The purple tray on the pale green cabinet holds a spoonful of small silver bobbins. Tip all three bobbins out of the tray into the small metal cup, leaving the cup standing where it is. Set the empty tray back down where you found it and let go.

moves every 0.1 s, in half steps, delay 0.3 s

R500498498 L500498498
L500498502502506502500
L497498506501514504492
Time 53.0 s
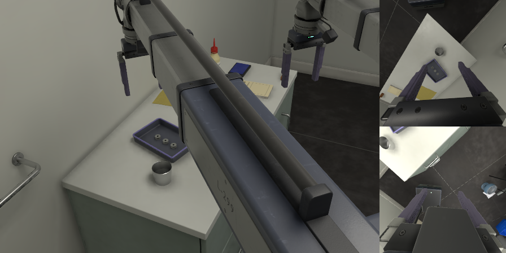C536 R569636481500600500595500532080e574573456 L466636478500600500405500468080e474573454

L497496512503530508500
L491496521504546515493
L491494527505560521500
L490492533505568525493
L492490533503568525500
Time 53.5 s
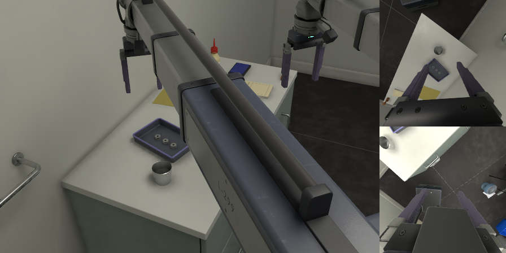C536 R569636480500600500595500532080e574573456 L465636480496600502402496483068e475573454

L492488533501568526493
L492486533499568528500
L496484534497568528493
L496482534494568530500
L498480534494566532493
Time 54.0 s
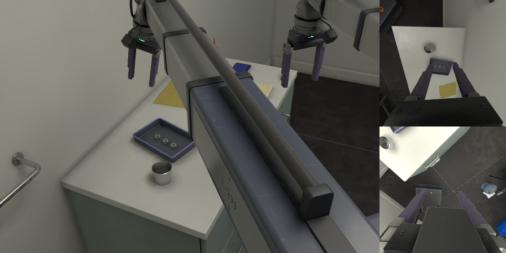C536 R569636481500600500595500532080e574573456 L462634488478597512412475541051e482573456

L500478534492566531500
L502476534490566533495
L502476534488564535500
L504474535488562535500
L506472535485562536500
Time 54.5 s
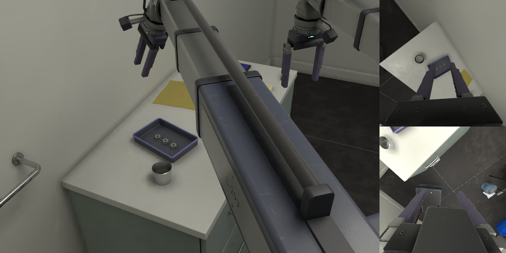C536 R569636481500600500595500532080e574573456 L462630498464590524460462583033e489573458

L508470533485560538500
L510470535483560540500
L512468536483560540500
L514470532483554538500
L513472526483546536500
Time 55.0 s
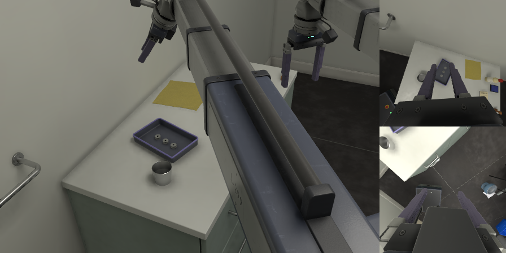C536 R569636481500600500595500532080e574573456 L463623507452580536523471593032e496573460

L511478522488536529500
L508484515492524519500
L505490507497512510500
L502494500500506504500
hold
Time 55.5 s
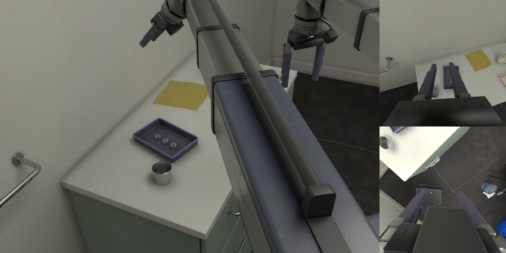C536 R569636481500600500595500532080e574573456 L466618515447571547564497577032e503573461

hold
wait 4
L500496496
hold
hold
hold
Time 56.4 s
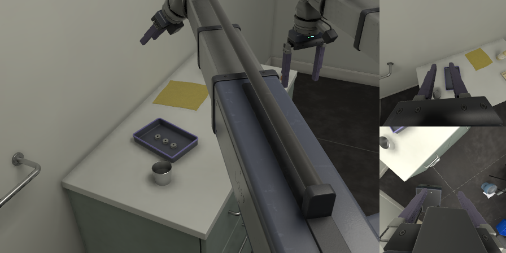C536 R569636481500600500595500532080e574573456 L467617516447569548567500574032e503573460

L500498498
R500502498 L498502498
R500508498e500512500 L498508498e500512502
R500518498e500520500 L500516498e500520502
R500524498e500528500 L500524498e502528502
R500532498e500536500 L500532498e502536502
R500540498e500540500 L500538498e500540502
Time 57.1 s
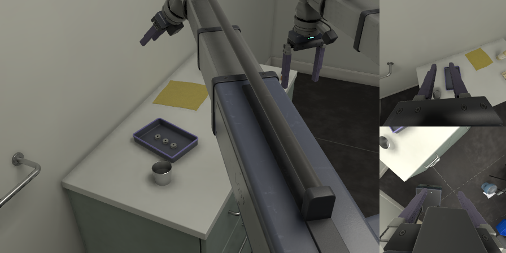C536 R569637480500600500595500532080e574574456 L467618515447569548567500574032e503574460

R500546498e500546500 L500546498e500546502
R500552498e500546500 L500552498e497546506
R500556498e500546500 L500556498e495546505
R500554500e500546500 L500552498e498546504
R500556500e500546500 L500550498e500546504
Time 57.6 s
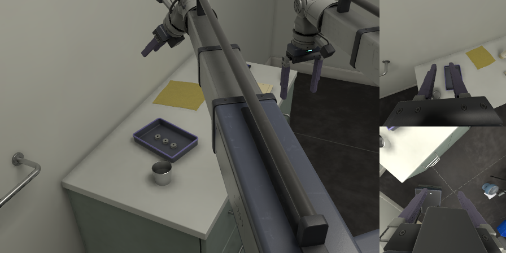C536 R569646480500600500595500532080e574584456 L467627515447569548567500574032e503584460

R500558498e500546500 L500550498e500546502
R500556498e500546498 L500550498e500546502
R500556498e500546500 L500550498e500546502
R498558498e500546500 L498552498e498546504
R500558498e500546500 L500552498e498546504
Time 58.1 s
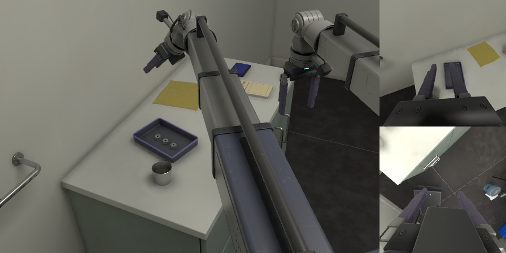C536 R569659481500600500595500532080e574596456 L467640515447571548567500574032e503596461

R500556498e500546500 L500548498e500546502
R500556498e500546500 L500548500e502546502
R500556498e500546500 L500550498e500546502
R500556498e500546500 L500550498e500546502
R500556498e500546500 L500550498e500546502
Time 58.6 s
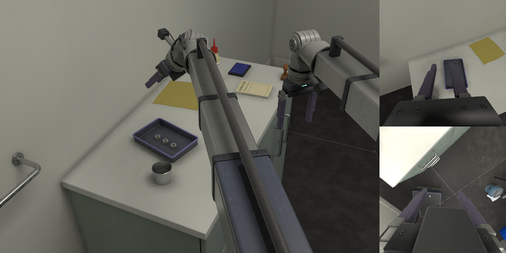C536 R569671481500600500595500532080e574608456 L467653515448571548567500574032e503608461

R500558498e500546500 L500550498e500546502
R500558498e500546500 L500550498e500546502
R500558500e500546500 L500550498e500546502
R500556500e500546500 L500550500e500546502
R500556498e500546500 L500548498e500546502
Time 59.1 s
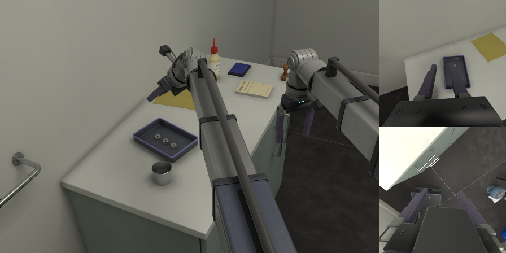C536 R569684480500600500595500532080e574621456 L467665515448571548567500574032e503621461

R500556498e500546498 L500550498e500546502
R498558498e500546500 L500552498e500546502
R498558498e500546500 L500552500e500546504
R500558498e500546500 L498550498e500546502
R500556498e500546500 L498548498e500546500
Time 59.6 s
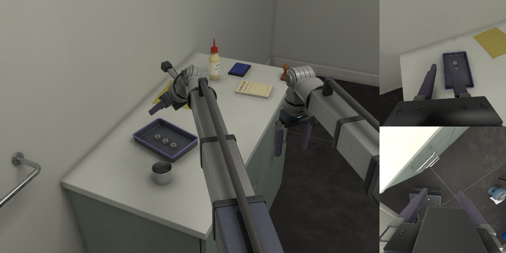C536 R569696480500600500595500532080e575633456 L467678515448571548567500574032e503633461

R500556500e500546500 L500550498e500546500
R500556500e500546500 L500548498e502546502
R500556498e500546500 L500548498e502546500
R500552498e500546498 L500544498e502546500
R500544498e500546500 L500538498e504546499
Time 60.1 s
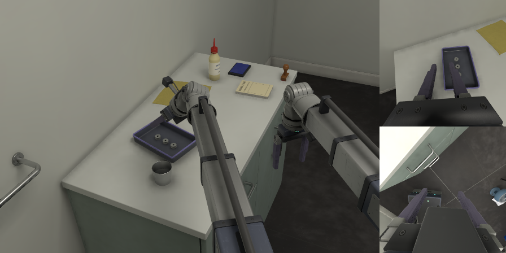C536 R569709480500600500595500532080e574646456 L467690515448571548567500574032e503646461

R500534500e500536500 L500530498e504536499
R500522498e500524500 L500520500e502524500
R500510498e500512500 L500510500e502512502
hold
hold
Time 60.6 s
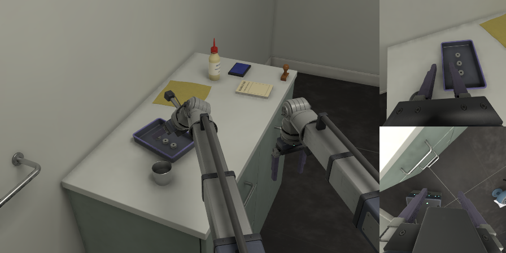C536 R569721481500600500595500532080e574658456 L467702515447569548567500574032e503658460

hold
R500502498 L500502498
R500514498e500516500 L500514498e500516500
R500530500e500532500 L500530498e500532500
R500546500e500542500 L500546498e498542504
R500556500e500546500 L500556498e495546505
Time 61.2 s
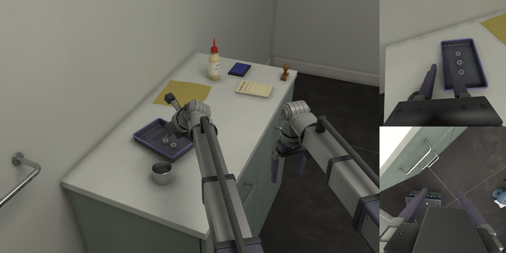C536 R569722480500600500595500532080e574660456 L467703515447569548567500574032e503660460

R500556498e500546500 L498554498e497546506
R500558498e500546500 L498552500e498546504
R500556498e500546500 L500548500e500546502
R500548498e500546500 L500542498e504546499
R500532500e500534500 L500526498e506534497
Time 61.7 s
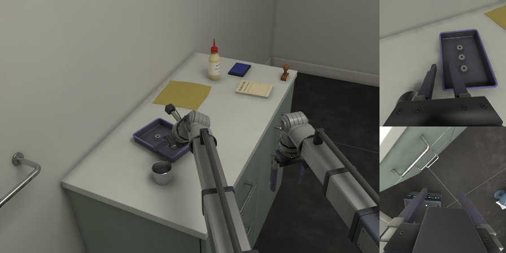C536 R569733481500600500595500532080e574670456 L467715515447571548567500574032e503670461

L500508498
hold
hold
hold
hold
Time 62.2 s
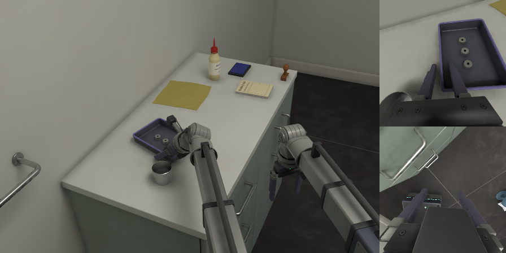C536 R569743481500600500595500532080e574680456 L467724515447569548567500574032e503680460

L498498500500498500468
L496498501
L496498501
hold
hold
L500498498
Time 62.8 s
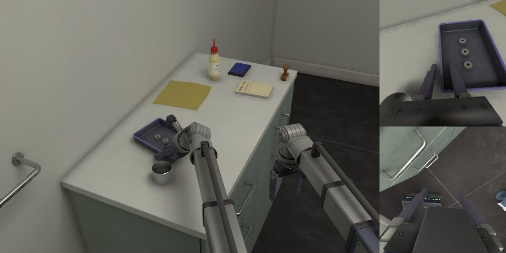C536 R569742481500600500595500532080e574680456 L466723516446569548566500575031e503680461

hold
hold
R498494498 L500494498
R498484498e500486498 L500484498e500486500
R500468498e500470500 L500468498500500500500e500470502
R500452498e500460500 L500452500e502460498
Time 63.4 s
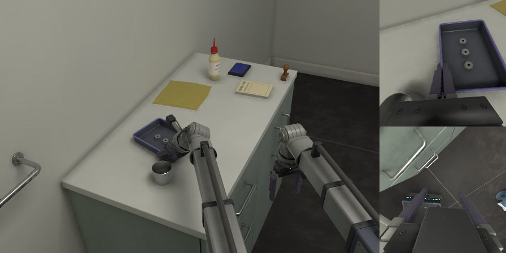C536 R569742481500600500595500532080e574680456 L466723516446569548566500575003e503680461

R500440498e500454500 L500438498e504454497
R500436498e500454500 L500436498e505454495
R500438498e500454500 L500440498e502454496
R500438500e500454500 L500444500e500454500
R500438500e500454500 L500444500e500454498
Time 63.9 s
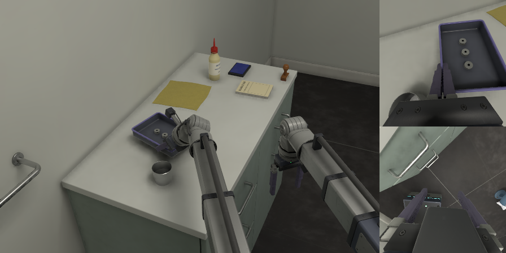C536 R568735480500600500595500532080e574672456 L466715516446569548566500575002e503672461

R500438498e500454500 L500444498e500454498
R500438498e500454498 L500444498e500454498
R500444498e500454500 L500450498e498454500
R500458500e500460500 L500462498e496460503
R500476498 Le496478503
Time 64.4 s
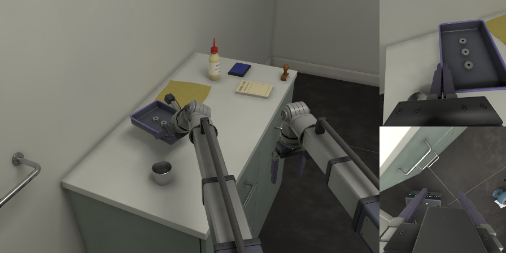C536 R569722480500600500595500532080e574659456 L466702516445568548566500575002e503659460

hold
hold
hold
hold
L509506493499498494500
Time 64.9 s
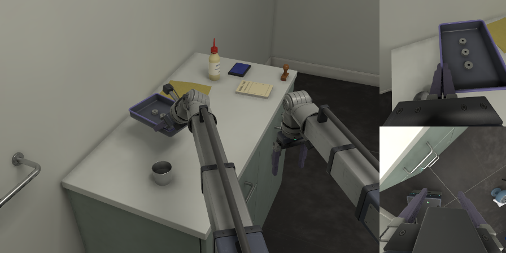C536 R569714480500600500595500532080e574651456 L466695516446570548566500575002e503651461

L518516488498498486500
L531528480495496477500
L542536473494492469500
L543532475494490469500
L537526478495492473500
L528518483497494479500
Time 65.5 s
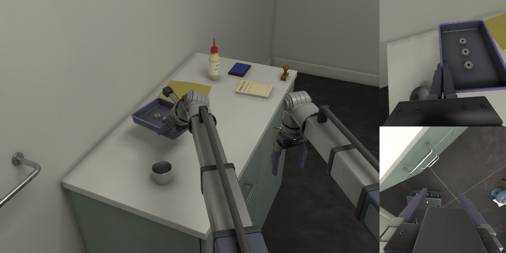C536 R569714480500600500595500532080e574652456 L469699513452575545565496576002e503652460

L522512487498494486500
L517508490498494488500
L517506492499494490500
L513504494501492490500
L512502498503490488500
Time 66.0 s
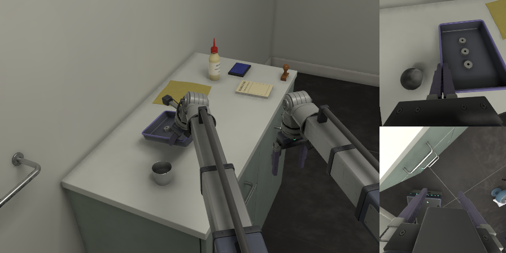C536 R569714480500600500595500532080e574652456 L478706509467586538557486581002e502652460

L512498501507488489500
L511496505511486489500
L511492509516482488500
L509488511518478488500
L511484509522476489500
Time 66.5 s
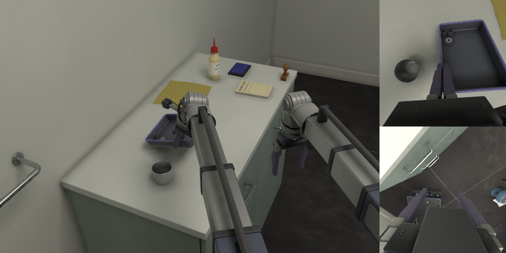C536 R569714480500600500595500532080e574652456 L482707508472589537549480585002e502652460

L513480508526474487500
L514476502528474487500
L512474498528474489500
L515470492530476490500
L516466488531476492500
